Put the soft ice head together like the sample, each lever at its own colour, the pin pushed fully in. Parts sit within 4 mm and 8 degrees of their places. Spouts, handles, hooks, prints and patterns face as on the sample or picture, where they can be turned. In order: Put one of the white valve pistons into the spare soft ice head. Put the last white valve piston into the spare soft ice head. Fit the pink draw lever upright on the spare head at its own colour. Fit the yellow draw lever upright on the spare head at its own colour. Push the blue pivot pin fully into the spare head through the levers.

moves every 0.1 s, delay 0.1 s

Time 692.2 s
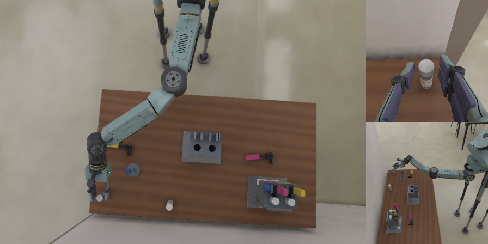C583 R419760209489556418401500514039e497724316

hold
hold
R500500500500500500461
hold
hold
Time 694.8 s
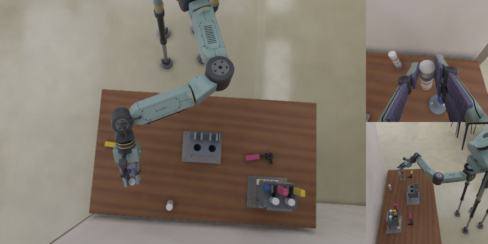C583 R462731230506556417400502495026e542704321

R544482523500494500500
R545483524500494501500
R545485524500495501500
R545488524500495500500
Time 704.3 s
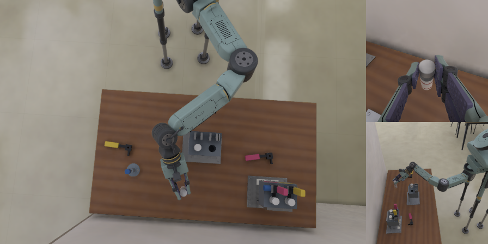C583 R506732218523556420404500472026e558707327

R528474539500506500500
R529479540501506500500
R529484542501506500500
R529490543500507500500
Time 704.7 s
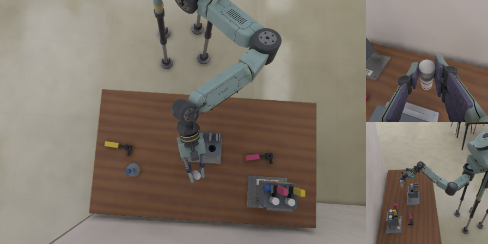C583 R520720237515556418402500482026e581702347

R529494543500507501500
R524499536500505501500
R519503528500503500500
R511504516
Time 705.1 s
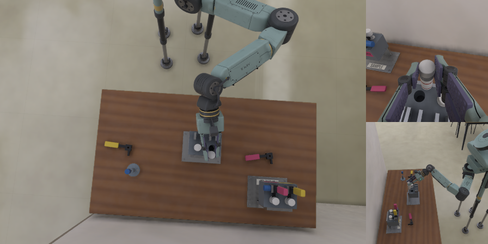C583 R531718254507555417400499491026e594706365

R504503506
R501502501501500500500
hold
R500500500
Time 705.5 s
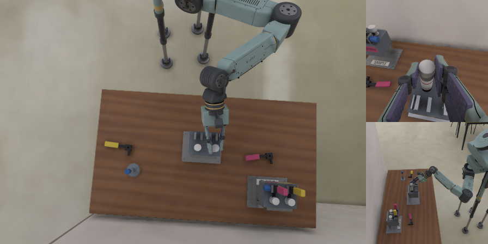C583 R533719257507556417400500492026e594706366

hold
R500501500
R500505500
R500509500
R500511500
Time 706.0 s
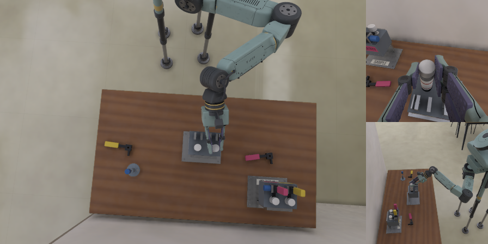C583 R533720257507556417400500492026e595707366

R500511500
R500512499
R500514499e501503501
R500513499
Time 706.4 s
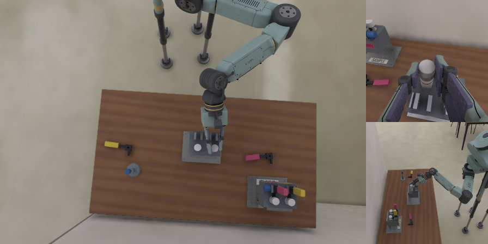C583 R533725257507556417400500492026e595709367

R500510499
hold
hold
hold
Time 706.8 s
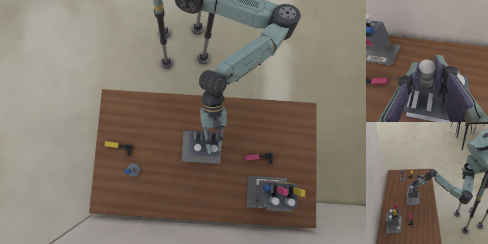C583 R533728257507556417400500492026e595710367

R500506500
R500512500
R500514499
R500514499
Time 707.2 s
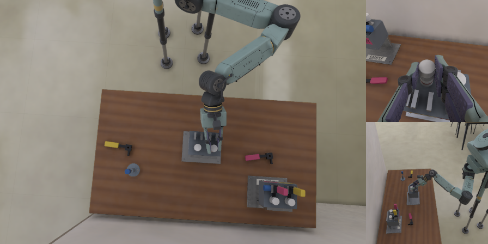C583 R533731257507556417400500492026e596712367

R500514499
R500513499
R500510499
R500508499
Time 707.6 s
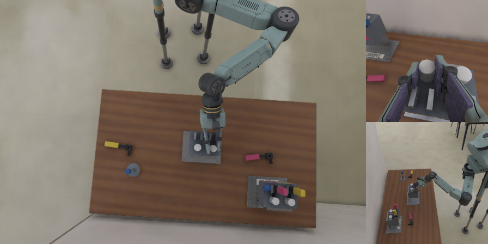C583 R533736257507556417400500491026e596715367

hold
hold
R500503499
R500501499500500500510
R500501499500500500509
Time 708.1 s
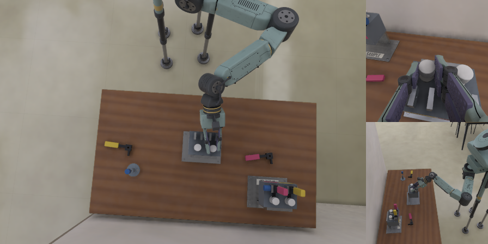C583 R533737257507555417400500491026e596716367

hold
hold
R499500500
hold
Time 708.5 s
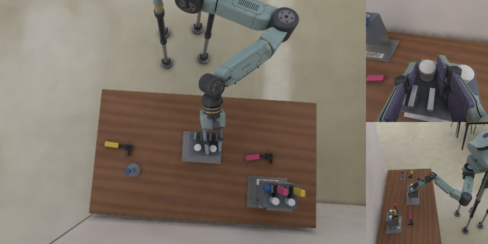C583 R533737257507555417400500491035e596716367

hold
hold
R500491503
R500481506501500499500
R502475507503502496500
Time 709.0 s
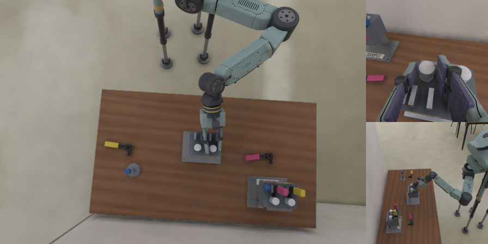C583 R533733258507556417400500492035e596713367

R505474506506504492515
R511480501510507486500
R516488497514510482500
R521495494516513480500
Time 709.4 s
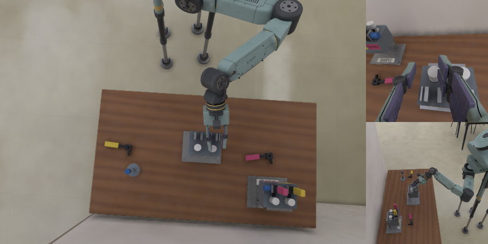C583 R537725259510563423401517501041e595704368

R522502492517514481500
R523509492518514481500
R522514492518515482500
R522517493519516483500
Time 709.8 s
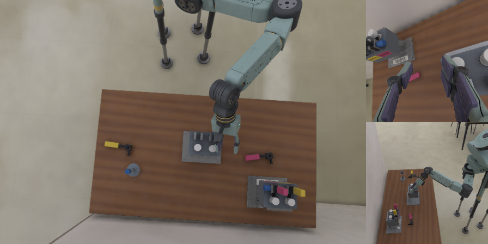C583 R547727255517579441415542532050e589693364

R522519493519517485500
R522522493519517486500
R522524494519517487500
R522524494520518488500
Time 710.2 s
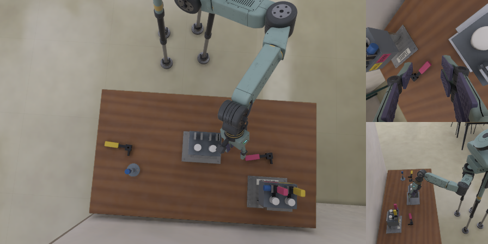C583 R557737252523589461438544564050e584693356

R523526493521519490500
R523527493521519492500
R524527493521519493500
R524527493520519494500
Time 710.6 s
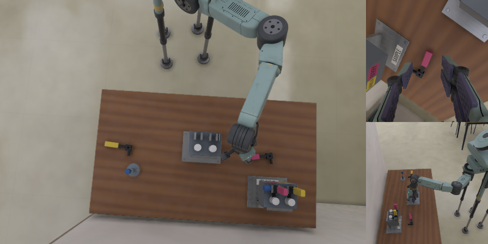C583 R568749249527595484466525591050e577697345

R524527493519518495500
R523526493516515497500
R520525494512511498500
R514518496507506499500
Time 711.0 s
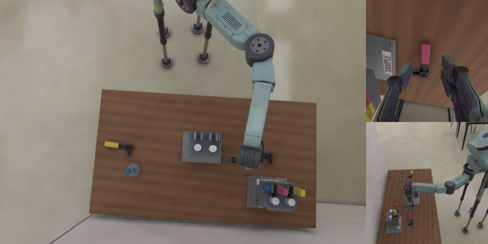C583 R576759246529596500486504599050e570703337

R507510498
R503504499500500499500
hold
hold
